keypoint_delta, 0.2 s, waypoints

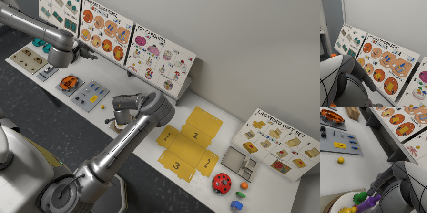R -182 1087 521, -1 100 -1, -17 1 99, 25, tips 15 30 134, 26 71 136, 7 71 135, -11 43 71. L -303 752 701, 54 79 30, 49 0 -87, 15, tips 15 -29 134, 16 -73 135, 7 -47 80, -11 -43 71. Base. Camera 2015, 4 88 48, 100 -4 0

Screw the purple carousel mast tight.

R500500500498500510502500490t501506500i500494500m500495500r500500500 L500500500497500504502500496t500500500i500500500m500500500r500500500 B500500500
